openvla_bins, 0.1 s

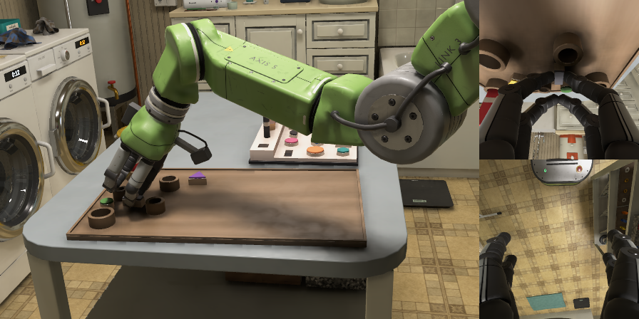R 568 -57 804, 5 93 37, -94 -8 33, 126, tips 18 -74 147, 18 74 147, -18 74 147, -18 -74 147. L -178 46 899, -46 76 46, -27 37 -89, 9, tips 19 12 147, 18 -13 146, -18 -7 146, -18 6 146. Base. Camera 401, -5 -93 -37

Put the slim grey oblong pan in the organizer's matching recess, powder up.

128 128 128 128 128 128 255 128 128 128 128 128 128 128 128 128 128 128 128 131 121 126 128 128 128 0 128 128 128 128 128 128 128 129 128 128 128 128 128 128 128
